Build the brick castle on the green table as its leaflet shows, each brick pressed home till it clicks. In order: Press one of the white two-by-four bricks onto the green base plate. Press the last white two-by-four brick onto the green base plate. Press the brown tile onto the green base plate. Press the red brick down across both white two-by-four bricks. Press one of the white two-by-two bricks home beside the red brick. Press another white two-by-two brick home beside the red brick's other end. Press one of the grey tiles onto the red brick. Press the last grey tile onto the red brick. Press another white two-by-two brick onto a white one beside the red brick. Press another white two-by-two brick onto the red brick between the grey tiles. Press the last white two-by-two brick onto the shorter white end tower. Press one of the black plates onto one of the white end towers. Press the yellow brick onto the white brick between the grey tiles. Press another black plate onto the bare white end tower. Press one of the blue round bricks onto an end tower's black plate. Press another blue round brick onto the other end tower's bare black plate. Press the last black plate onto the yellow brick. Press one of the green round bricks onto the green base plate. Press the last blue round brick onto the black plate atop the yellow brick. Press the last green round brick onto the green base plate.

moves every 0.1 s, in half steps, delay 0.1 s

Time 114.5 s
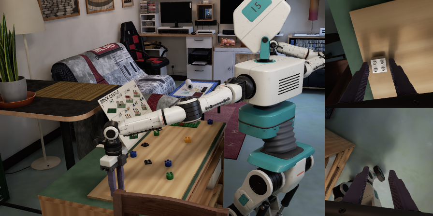C519 R655657760500600500600500501044e724613747 L446696555500600500542500591045e520614562

hold
L500500500
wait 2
L500500500500500500460
L500500500500500500460
L500500500500500500460
hold
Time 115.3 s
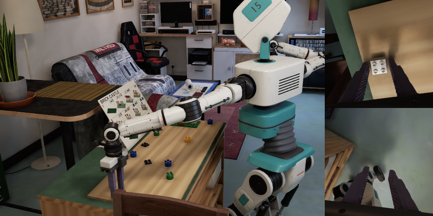C519 R655657760500600500600500501044e724613747 L446697555500600500542500591045e519614563

L500500500500500500466
hold
L500494500
L500486500
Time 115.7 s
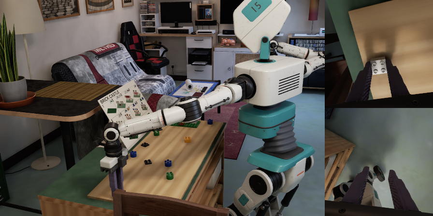C519 R655657760500600500600500501044e724613747 L446697555500600500542500591031e519614563

L500478500
L500474502
L508472516e512504492
L517474536e523506479
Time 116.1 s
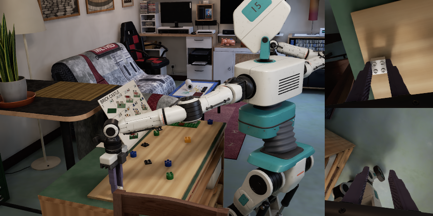C519 R655657760500600500600500501044e724613747 L446693555500600500542500591031e520614562

L530476559500498500500
L544478583
L553480601
L555482607502498498500e522502487
